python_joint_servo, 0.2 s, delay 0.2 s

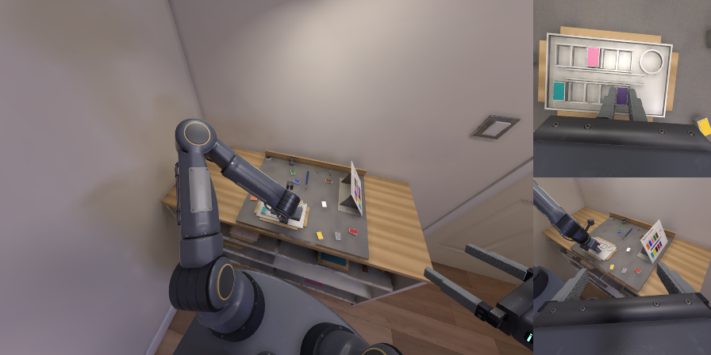R joints 16 -31 -18 126 36 69 84, 291 -251 347, 59 64 -50, 73 -68 0, 110. L joints 20 49 45 127 80 -58 104, 420 121 44, 36 6 -93, 14 -99 -1, 18. Torso joints 503. Base. Camera 42 33 715, 60 28 -75, 43 -90 0
right.servo_j([0.272, -0.548, -0.318, 2.197, 0.629, 1.204, 1.467])
right.gripper.move(0.110)
left.servo_j([0.358, 0.860, 0.794, 2.211, 1.396, -1.014, 1.819])
left.gripper.move(0.018)
torso.move(0.503)
base.move(0.000, 0.000, 0.000)

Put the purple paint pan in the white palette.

left.servo_j([0.356, 0.862, 0.793, 2.210, 1.396, -1.014, 1.820])
left.gripper.move(0.033)
